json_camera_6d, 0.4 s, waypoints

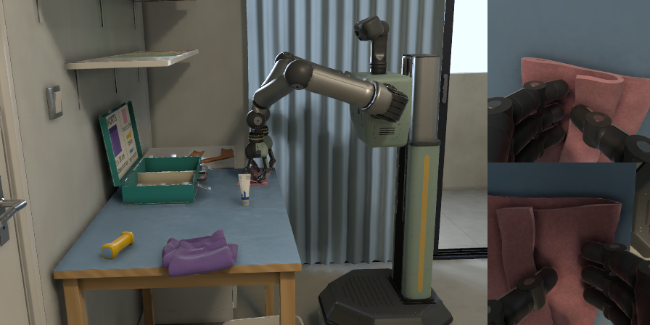R 79 26 2165, 3 97 24, 100 -3 0, 20, tips 0 -19 145, 23 19 147, 0 19 146, -23 19 147. L 52 60 2030, 2 97 24, -100 2 1, 4, tips 0 10 144, 23 -9 146, 0 -12 146, -23 -9 146. Base. Camera 1352, -3 -97 -24
{"right": {"position": [0.079, 0.026, 2.165], "rotation": [-0.008, -0.237, 0.972, 0.999, -0.034, 0.000], "gripper": 0.020, "thumb": [0.000, -0.019, 0.145], "index": [0.023, 0.019, 0.147], "middle": [0.000, 0.019, 0.146], "ring": [-0.023, 0.019, 0.147]}, "left": {"position": [0.052, 0.060, 2.030], "rotation": [-0.001, 0.236, -0.972, -1.000, 0.022, 0.007], "gripper": 0.004, "thumb": [0.000, 0.010, 0.144], "index": [0.023, -0.009, 0.146], "middle": [0.000, -0.012, 0.146], "ring": [-0.023, -0.009, 0.146]}, "base": [0.000, 0.000, 0.000]}

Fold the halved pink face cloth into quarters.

{"right": {"position": [0.079, 0.029, 2.165], "rotation": [-0.008, -0.237, 0.972, 0.999, -0.035, 0.000], "gripper": 0.020, "thumb": [0.000, -0.019, 0.145], "index": [0.023, 0.018, 0.147], "middle": [0.000, 0.019, 0.147], "ring": [-0.023, 0.018, 0.147]}, "left": {"position": [0.052, 0.061, 2.031], "rotation": [-0.001, 0.236, -0.972, -1.000, 0.023, 0.007], "gripper": 0.006, "thumb": [0.000, 0.012, 0.145], "index": [0.023, -0.010, 0.146], "middle": [0.000, -0.012, 0.147], "ring": [-0.023, -0.010, 0.146]}, "base": [0.000, 0.000, 0.000]}
